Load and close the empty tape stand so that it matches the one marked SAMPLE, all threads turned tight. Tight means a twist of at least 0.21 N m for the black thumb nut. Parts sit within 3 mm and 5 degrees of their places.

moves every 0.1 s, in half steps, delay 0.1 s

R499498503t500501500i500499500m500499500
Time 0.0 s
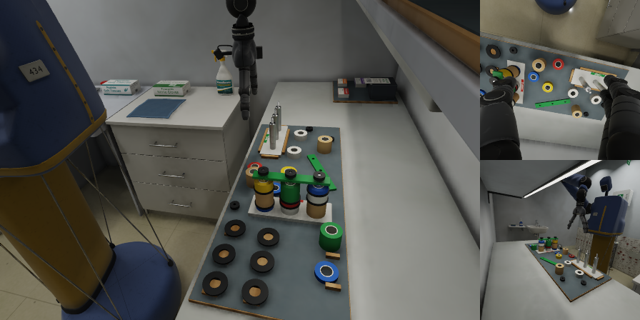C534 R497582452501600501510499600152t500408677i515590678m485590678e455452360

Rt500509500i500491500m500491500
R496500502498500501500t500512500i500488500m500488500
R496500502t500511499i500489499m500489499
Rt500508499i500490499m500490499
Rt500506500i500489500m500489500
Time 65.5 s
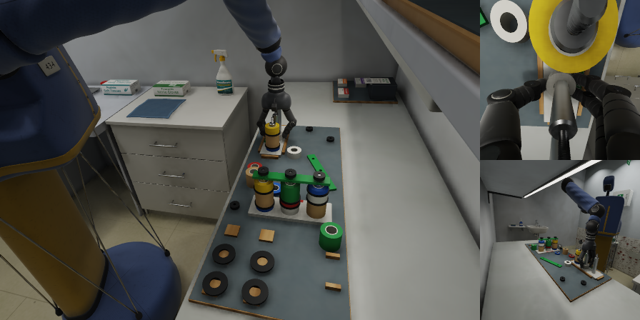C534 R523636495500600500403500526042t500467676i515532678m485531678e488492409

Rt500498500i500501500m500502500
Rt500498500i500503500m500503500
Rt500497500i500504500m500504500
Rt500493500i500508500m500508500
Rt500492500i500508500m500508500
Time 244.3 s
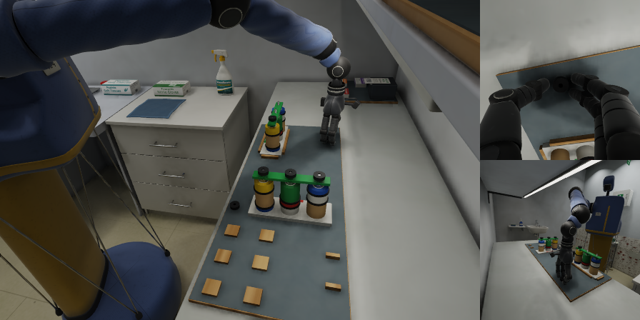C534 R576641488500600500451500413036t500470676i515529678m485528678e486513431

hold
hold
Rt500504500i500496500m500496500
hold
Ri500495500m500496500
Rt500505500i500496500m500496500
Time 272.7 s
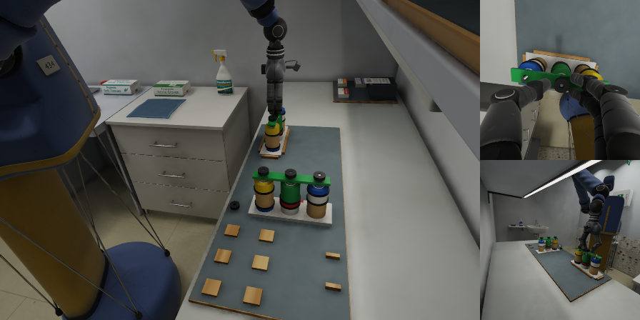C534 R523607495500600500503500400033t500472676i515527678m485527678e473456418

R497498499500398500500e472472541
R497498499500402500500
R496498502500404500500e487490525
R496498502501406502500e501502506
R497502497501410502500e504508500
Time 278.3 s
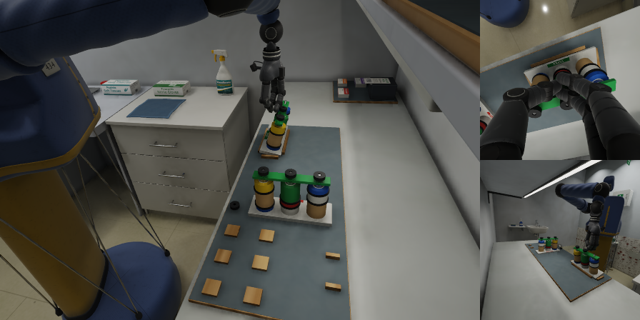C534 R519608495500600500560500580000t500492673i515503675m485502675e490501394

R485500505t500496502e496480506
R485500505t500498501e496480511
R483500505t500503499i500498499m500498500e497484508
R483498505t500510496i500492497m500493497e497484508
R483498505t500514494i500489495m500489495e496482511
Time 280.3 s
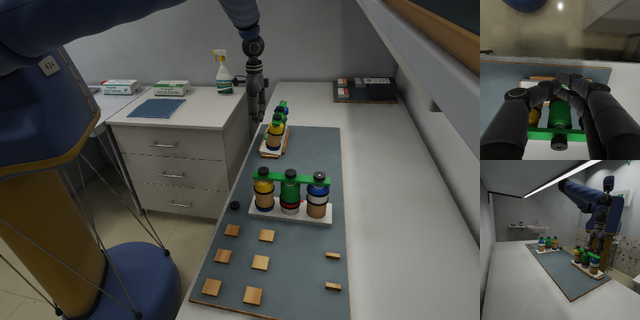C534 R504623498500600500525500597000t500490675i515504677m485504677e489495401

R498562501
R498544501
R496530500
R496514500
R498502501
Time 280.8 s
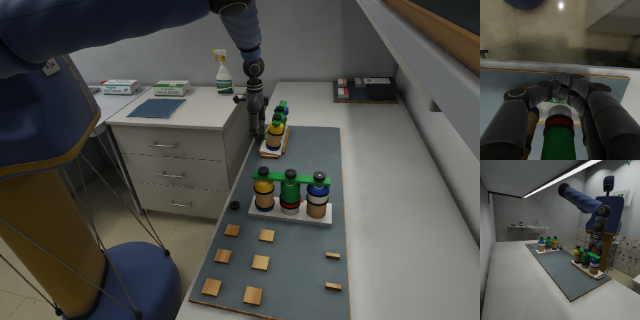C534 R504637498500600500525500597000t500490676i515504677m485504677e490503403

hold
hold
R503498501
R506498499
R508498499
R506498499
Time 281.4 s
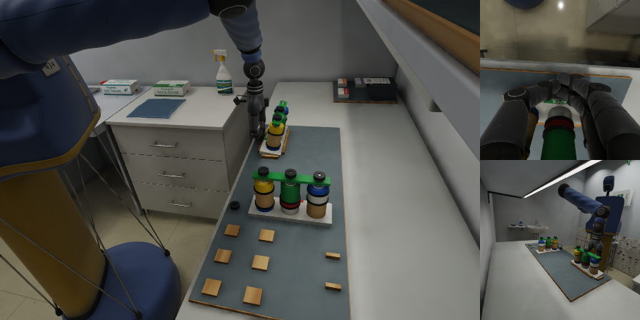C534 R505637498500600500525500597000t500490676i515504677m485504677e490503403

R504498500
R504498498
R504498498
R504498498
R504498500t500506498i500496498m500495498
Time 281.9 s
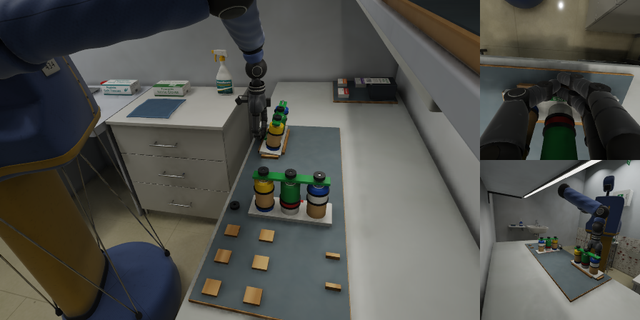C534 R506637497500600500525500597000t500490676i515504677m485505677e490504402

Rt500512495i500491496m500491496
Rt500512495
Rt500505498i500496498m500496498
Rt500499500i500501500m500501500
R505498498t500498500
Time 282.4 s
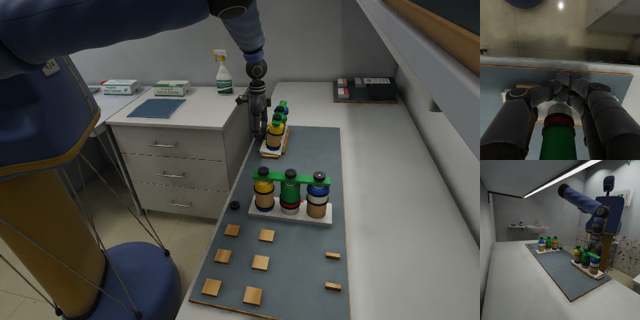C534 R506637498500600500525500597000t500492675i515503677m485504677e490504402

Rt500499500
R507498497
R510498498
hold
hold
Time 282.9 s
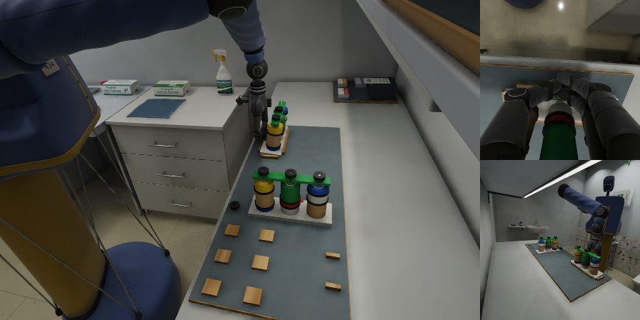C534 R507637497500600500525500597000t500491675i515504677m485504677e490504402

R504496498
hold
R502494499
R492484501t500495501i500506501m500505501
R483470505t500487502i500516502m500515501e496478502
R483440505t500482501i500522501m500521501e494460501
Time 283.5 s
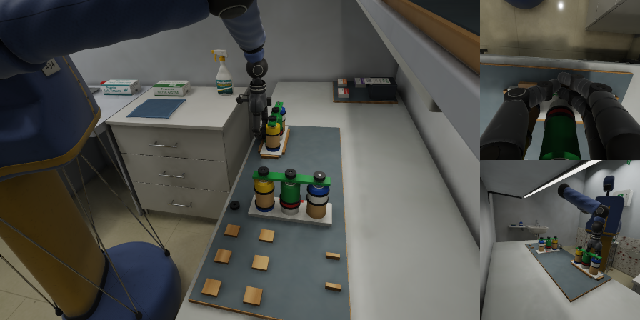C534 R506635497500600500525500597002t500485676i515510678m485510678e490501402

R489418505500496500500t500486500m500518500e491450495
R495420504500474500500t500492500m500510500
R497438503500448500500
R501454502498426501500
R498466501498412501500i500501500e485450515
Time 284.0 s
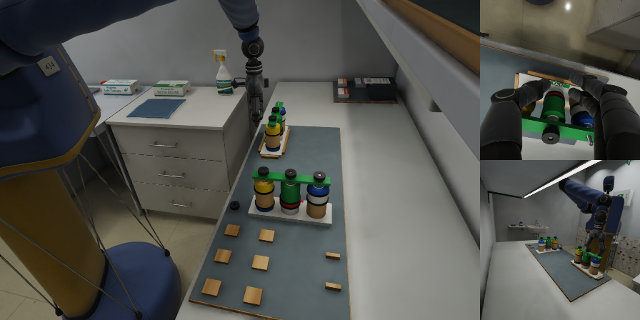C534 R505618498501600500499500600033t500472677i515527678m485527678e488489400

R499472503501406502500e483448516
R499472503501404502500e483450516
R500472500500404500500e483454516
R500472500500404500500e482454514
R503472501500404500500e481456517
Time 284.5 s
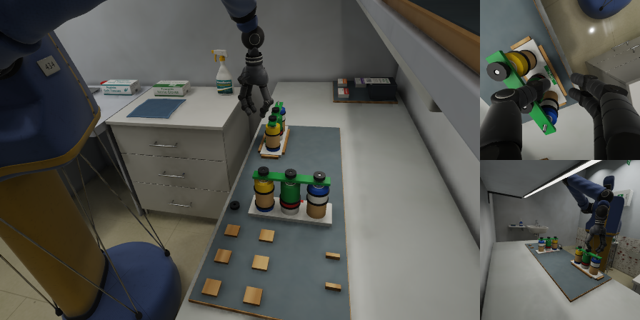C534 R505611498500600500422500562033t500471677i515527678m485527678e483475404

R504472500500404500500e478454520
R506474499500406500500e478456520
R511474500501406502500e478458520
R515478500500404500500
R517480499500404500500
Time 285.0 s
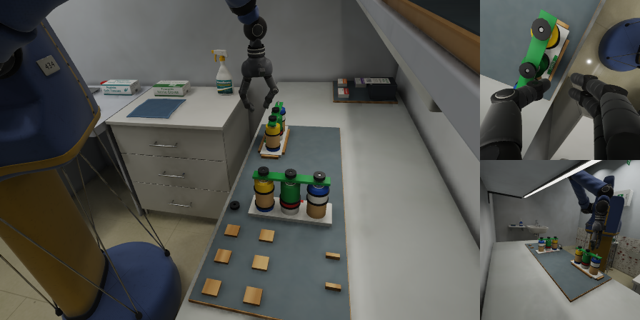C534 R507605497500600500402500479033t500471677i515528678m485527678e477461409

R519484498500404500500
R521488497500404500500e475468533
R523494497500404500500e475472537
R523494498500404500500e479476536
R523494497500404500500e480482535
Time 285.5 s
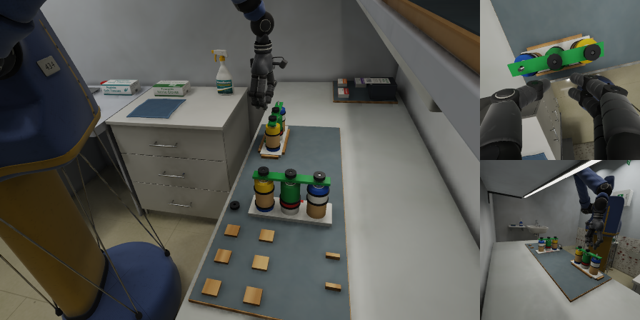C534 R514602496500600500464500407033t500471677i515528678m485527678e469450418

R523496497500404500500e479484537
R523498497500406500500e482488538
R522498499500408500500e488494532
R519504498500408500500e502510514
R516512497501410502500e514522503
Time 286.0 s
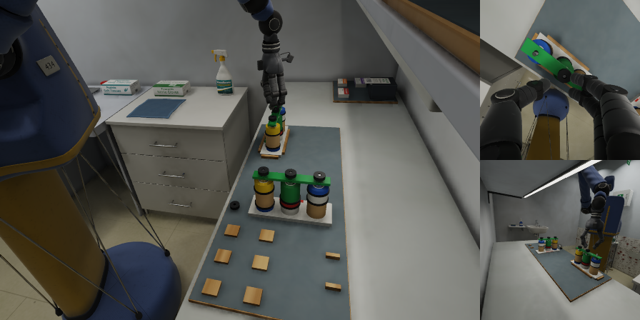C534 R520603495500600499549499413033t500471677i515528678m485527678e464446426

R510520498501440502500e525532491
R502526499500476500500e532542484
R496518502e525534487
hold
R497496503
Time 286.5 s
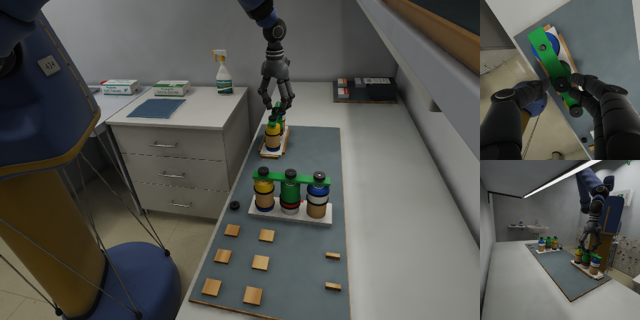C534 R522608495500600500571500429033t500471677i515528678m485527678e469452423

hold
Rt500503500i500497500m500497500
Rt500505500i500495500m500495500
R500498500t500505500i500495500m500495500e513518490
R500498500t500505500i500495500m500495500e517522484
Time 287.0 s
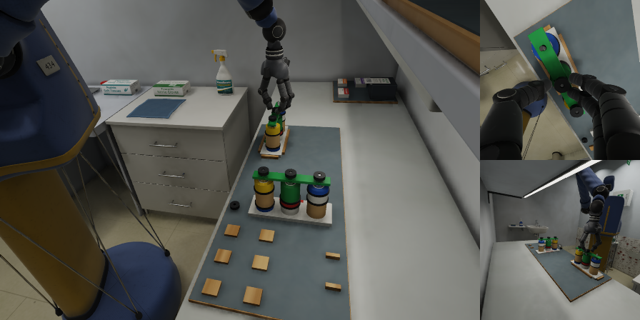C534 R522608495500600500571500429027t500475677i515524678m485524678e469452423

R498500501500502500500t500505500i500495500m500499500e515522485
R498500501500504500500t500500499i500495500e514522487
R499500503500510500500t500499500i500495500e519526483
R499500503499542498500t500506498i500496498m500494498e536550462
R497500503499582498500t500514496i500493497m500489497
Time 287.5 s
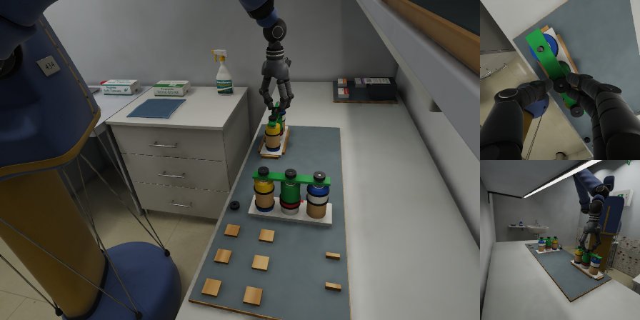C534 R523608495500600500560500420021t500477677i515519678m485523678e474459415

R498500501500604500500t500519493i500489495m500484495
R496498502500608500500i500489496m500485495
R496500502500608500500t500517493
R496498502500606500500
R496498502497604499500
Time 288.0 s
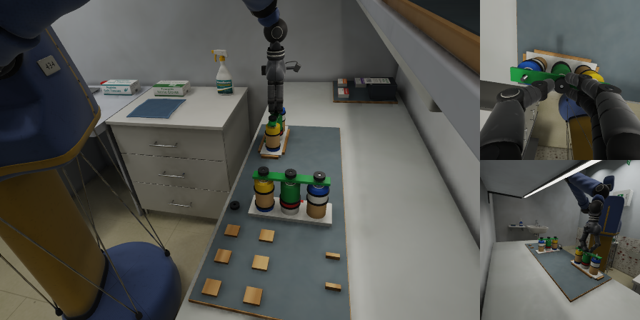C534 R523608495500600501476501403017t500480676i515518677m485521678e481469407

R496500502497604499500e517546488
R495500502500604500500
R495500502500602500500
R496500502500604500500e515544489
R495500504499604498500
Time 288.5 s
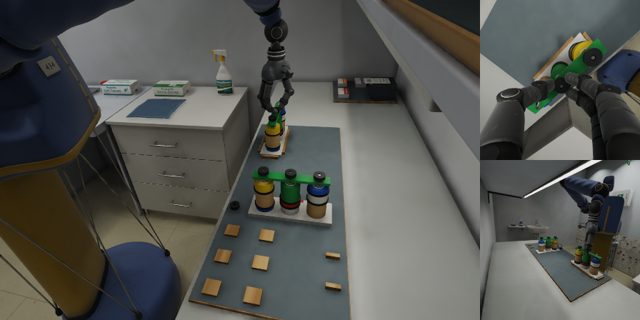C534 R524608494500600500407500464017t500480676i515518677m485521678e485481401

R495500504499602498500
R495500504500600500500
R495500504500588500500e509534496
R495500504500550500500
R496500506500516500500m500483494
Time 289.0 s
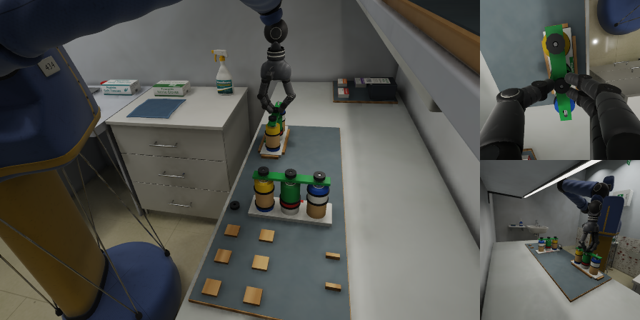C534 R523608493500600500413500549018t500480676i515517677m485523679e488491396

R499500507
hold
R499500507499500498500t500511496i500494498m500488496
Rt500503499i500498499m500497499e498494510
R498500505499498498500t500499500i500501500m500501500e497486512
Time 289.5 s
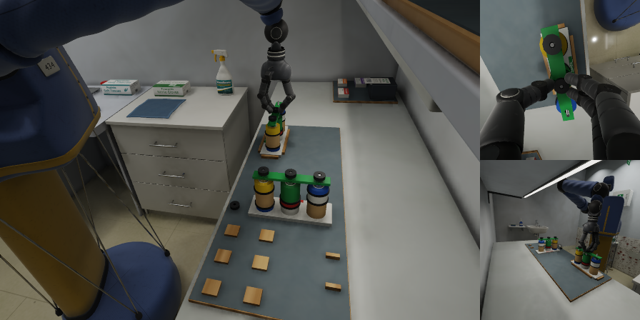C534 R523608493499600500413500550019t500479676i515518677m485523679e488491397

R498500505499496498500t500498500i500502500m500503500e495482513
R498498505499486498500t500497500i500503500m500504500e494480511
R498498505502458499500t500496500i500504500m500505500
R498498505502432499500i500504500m500502500
R497498503500422500500m500501500e496490511
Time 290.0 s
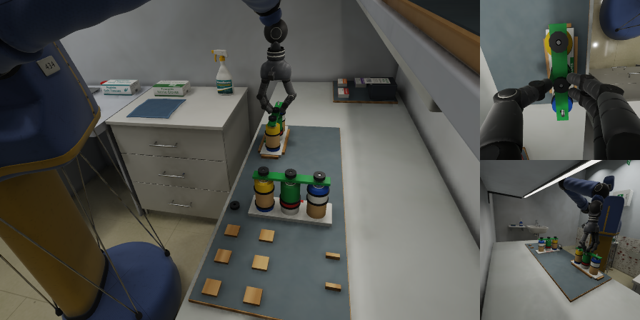C534 R523608494500600500405500530028t500475676i515522678m485528679e487485399

R497496503500432500500i500502500
R499498503500462500500t500499500i500502500m500499499
R499496503500488500500i500501500
Rm500499500
hold
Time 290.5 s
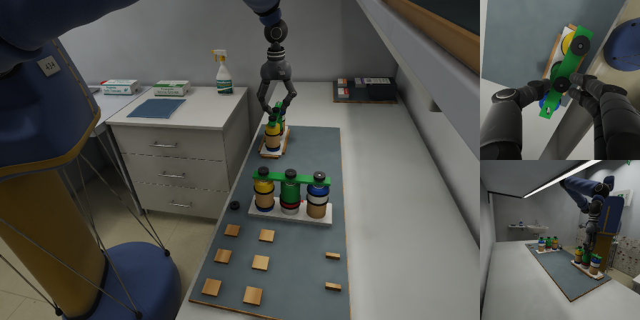C534 R524608494500600500400500491031t500473676i515526678m485527678e486482401

Rt500505500i500501500m500495500
R497498499m500494500
R499498498t500505500m500494500
R499498498500502500500t500505500m500494500
R498498501500504500500t500505498i500496499m500495498
R498498501500506500500t500511495i500490497m500489495
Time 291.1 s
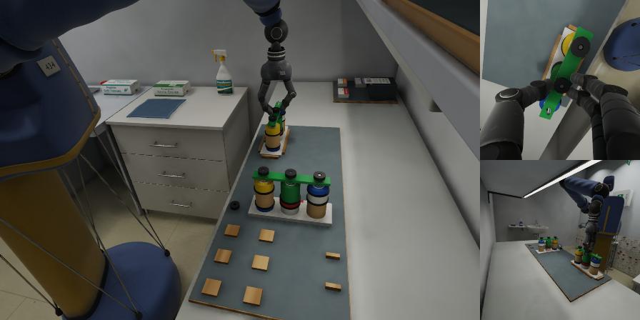C534 R524608494500600500400500492024t500478677i515527678m485522679e486482400

R498498501500512500500t500518492i500485495m500484493
R498498501499530498500i500485495
R497496499499548498500t500519492i500483495m500483494
R497496499500554500500t500522490i500483494m500481492
R497496499500548500500t500523489m500479492e505518498
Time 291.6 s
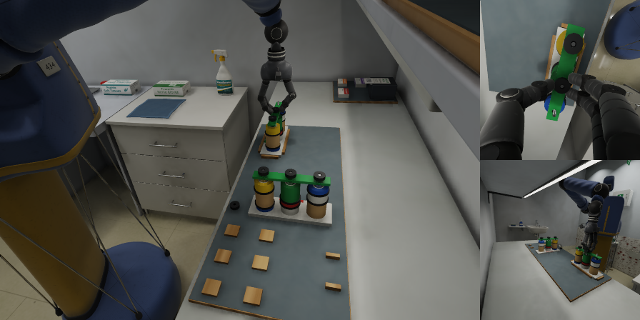C534 R524608494500600500402500519018t500480676i515520676m485521678e487487398

R496496502499528498500i500490496
Rt500521490i500490497m500479492
Rt500522489i500489496m500477491
hold
R496496502500504500500
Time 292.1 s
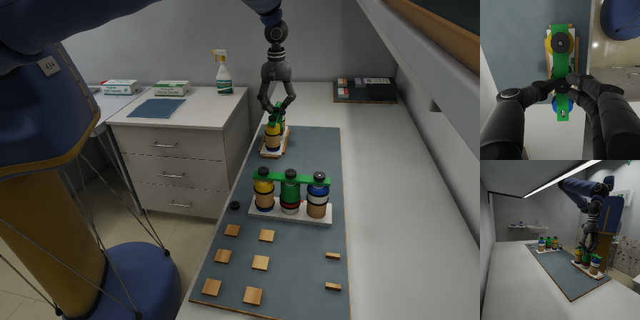C534 R524608494500600500407500536017t500481675i515520676m485522678e487487398

R496496502500518500500
R496496502499530498500
R496496502499536498500
R499498503499532498500i500491497m500475490
R500498504499520498500m500473489
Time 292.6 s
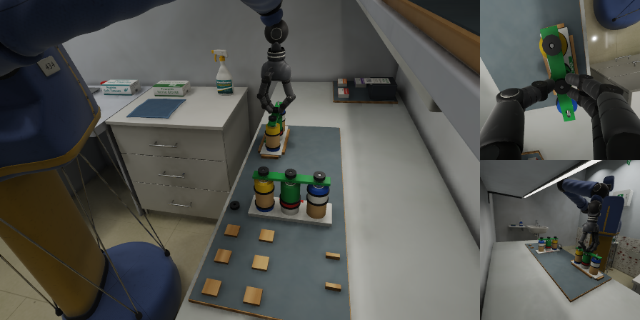C534 R523608493499600500416499554018t500481675i515518676m485525679e488489397

hold
Rt500522490i500494498m500471488
hold
Rt500515494i500496499m500480493
R499496507498502496500t500503499i500499500m500495499
Rt500499500i500501500m500501500
R499492507t500498500i500502500m500503500
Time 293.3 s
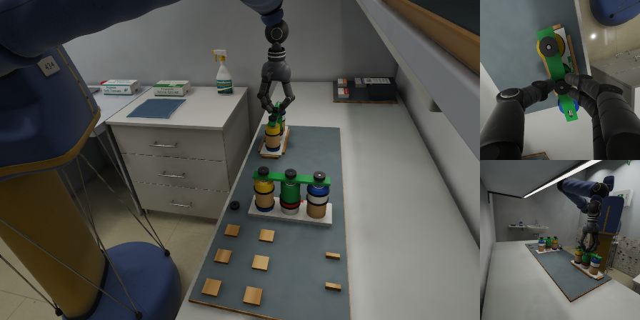C534 R523608493499600500418499557019t500480676i515518676m485525679e488490397

R498490505501508497500t500498500i500503500m500504500
R497492503501516497500m500503500e500498504
R496496502499520498500t500500499e497488508
R497498503500520500500i500501499e497488512
R498500501500518500500
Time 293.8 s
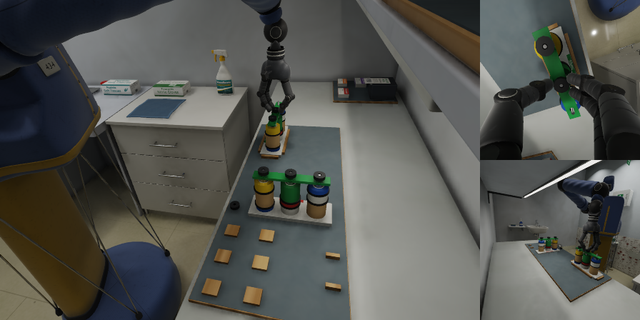C534 R523607494500600500425500566026t500476676i515521676m485529679e487487398

Re500500504
hold
hold
Rt500498502i500504503m500495499
R496500502500502500500t500502502i500501503m500492499
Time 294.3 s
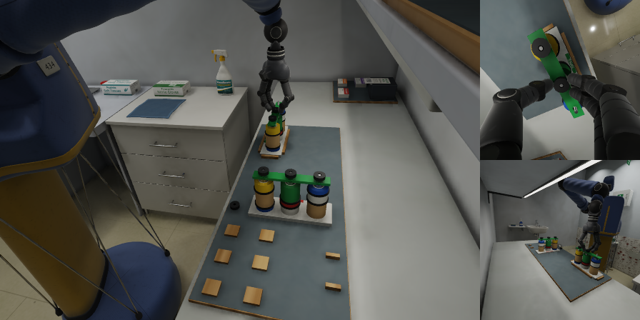C534 R523607494500600500429500571026t500477675i515522675m485529679e487486398

hold
R498498501499502498500t500505500i500496501m500494500
R498498501499504498500t500500499i500495500m500495500
R496498502500512500500i500494500m500499500
R496498502498546501500t500502499i500499499m500498499
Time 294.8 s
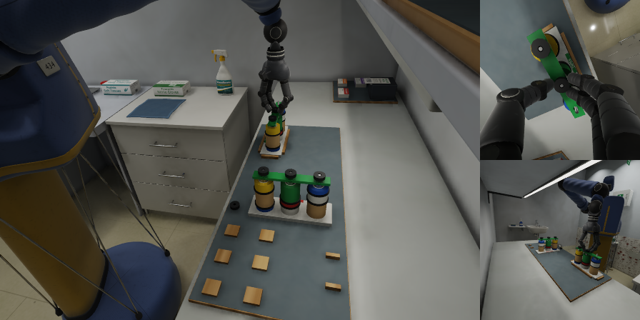C534 R523607494500600500431500573022t500477677i515521679m485522679e487487397

R496498502498580501500t500511497i500494498m500493498e507530497
R496500502499578498500t500520493i500489496m500485495e502506504
R496498502499560498500t500525489i500483493m500480492e498492510
R496498502500548500500t500523490
R496498502500544500500
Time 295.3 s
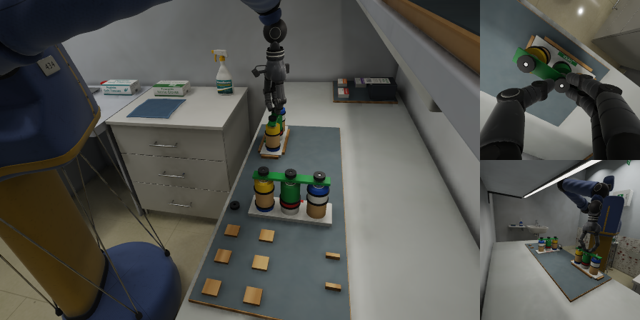C534 R523608493500600500483500599018t500480676i515519678m485521678e488489396

R496496502500530500500m500481493
hold
hold
R496498502497540499500e502512505
R495498502497580499500
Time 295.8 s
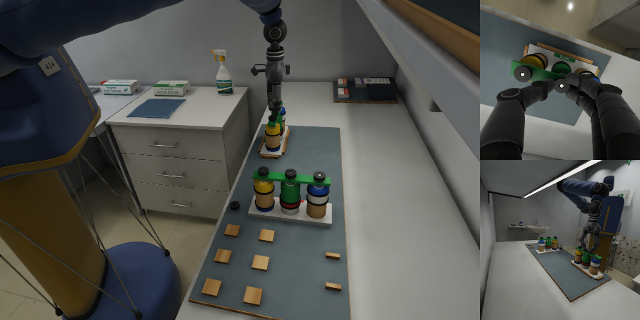C534 R523608493500600500503500600018t500480676i515519678m485521678e488491396

R495498502499582498500e503512501
R496498502500564500500e495482509
R496496502500552500500e492468517
R496496502500548500500e497486512
R496496502500534500500
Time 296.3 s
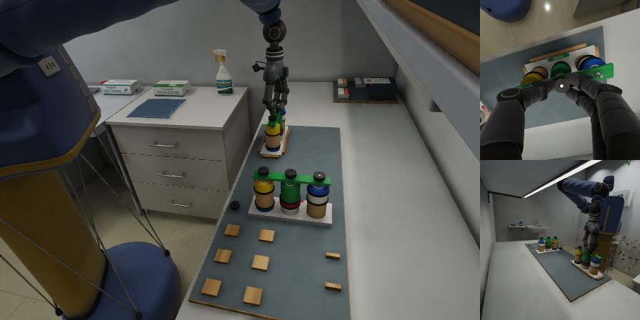C534 R522608494500600500559500581018t500480676i515519677m485521678e488489397

R498496501500516500500
hold
hold
R496496502499518498500
R496498502499538498500
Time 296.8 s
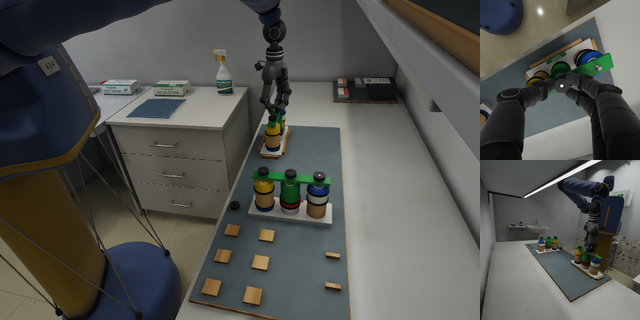C534 R522608494500600500572500570018t500480676i515519677m485521678e488489397

R497496503500548500500e502510505
R499496503500552500500e496486511
R496498502500552500500
R496496502500548500500
R498496501500530500500
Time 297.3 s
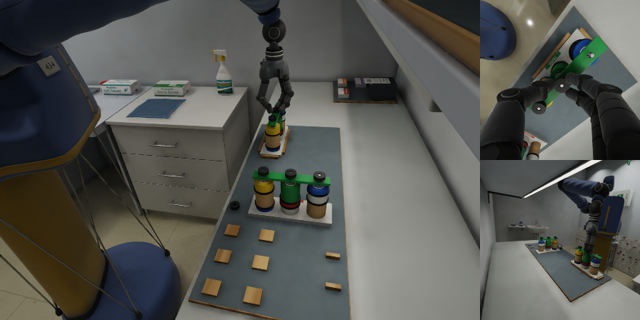C534 R522608494500600500593500536018t500480676i515519677m485521678e488489397

hold
hold
R498496501499518498500e501504506
R498498501499530498500
R498496501500522500500
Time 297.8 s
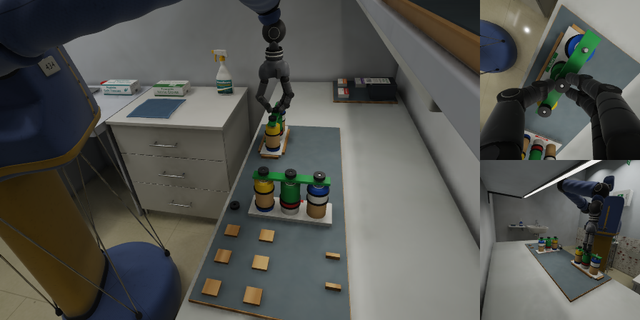C534 R522608494500600500598500519017t500480676i515519677m485521678e488490396

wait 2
Rt500517493i500489496m500485495
Rt500506498i500496499m500495499
Rt500499500i500501500m500501500
Rt500498500i500502500m500502500
Rt500497500i500503500m500503500
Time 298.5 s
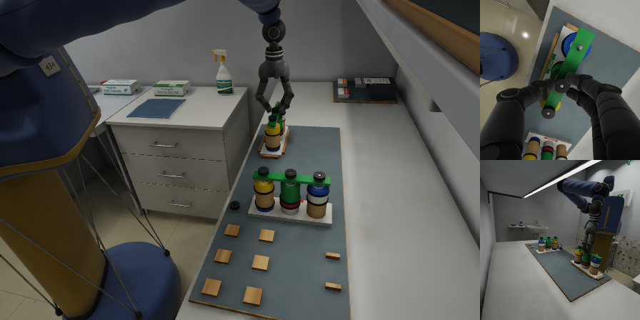C534 R522608494500600500600500509021t500478677i515520678m485523679e488491396

Rt500496500i500504500m500503500
Rt500493500i500508500m500506500
Ri500509500m500504499
hold
Ri500502500
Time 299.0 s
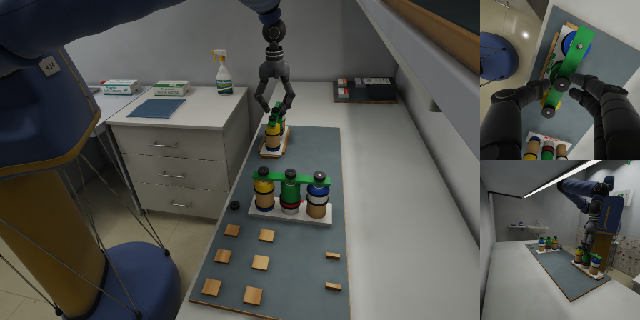C534 R522608494500600500600500509036t500471677i515529678m485529678e488491396

Ri500499500
hold
R498494501
R495476493
R491460484500494500500
R489464479500460500500e492466482
R488476477500424500500e490460487
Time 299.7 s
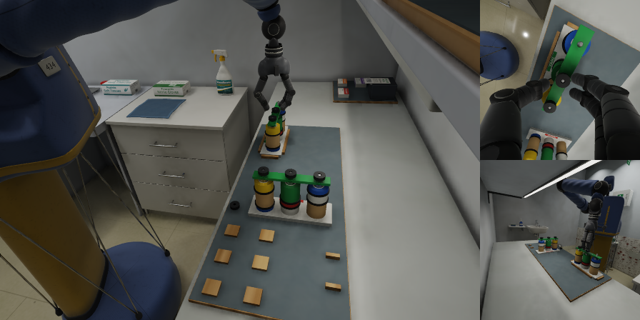C534 R521604492500600500599500511036t500470677i515529678m485529678e488489394

R487486475498406501500e490464487
R486492473498404501500e490468487
R486496473501404502500e489468485
R486496473501402502500e488468483
R487498471500402500500e489470485
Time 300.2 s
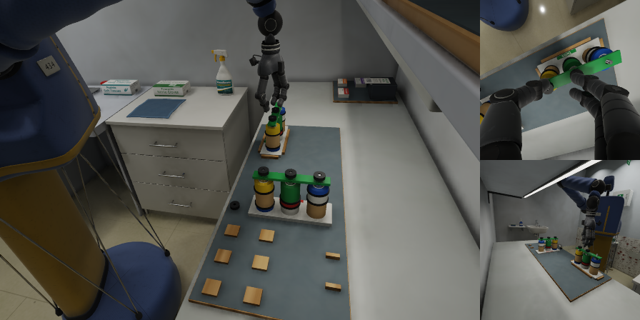C534 R518601485500600500553500585036t500470677i515529678m485529678e484475388

R485502472500402500500e489470490
R486502473501402502500e487468490
R486502473499404503500
R488502473500404500500
R486504473500402500500e488474492
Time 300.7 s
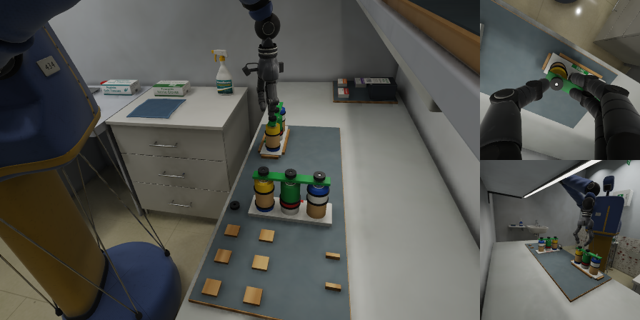C534 R515602477500600500465500594036t500470677i515529678m485529678e480466385

R485504472500402500500e486470497
R486504473500404500500e487472499
R486506473500404500500e487474499
R488506473500402500500e487474501
R488506473498402501500e487474501
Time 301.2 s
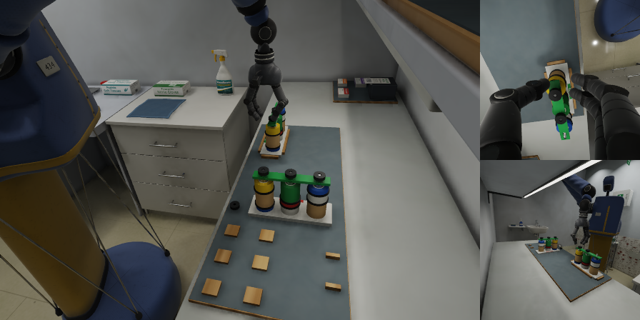C534 R512604469501600500405500530036t500470677i515529678m485529678e475457384

R486506473498402501500e486474504
R484506474501404502500e485474505
R486506473501404502500
R488506473500402500500
R486508469500408500500
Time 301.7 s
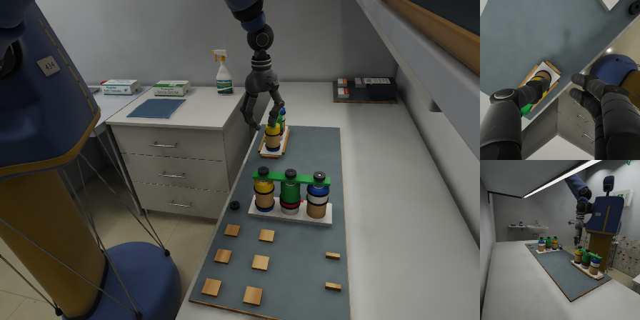C534 R508606461500600500418500443036t500470677i515529678m485529678e471449385

R476514450500438500500e504514450
R466524428500470500500e521554393
R461530410e526584360
R458530405e519596354
R456530406498500501500e509604356
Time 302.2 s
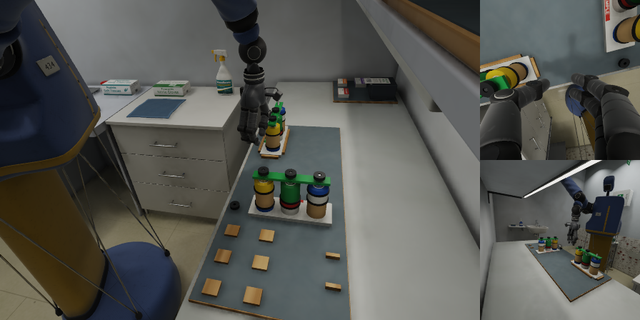C534 R502612446501600500446501416036t500470677i515529678m485529678e473457365

R458530409e498610357
R458532409e487608366
R458534409e477598379
R458536409e469586389
R462538414
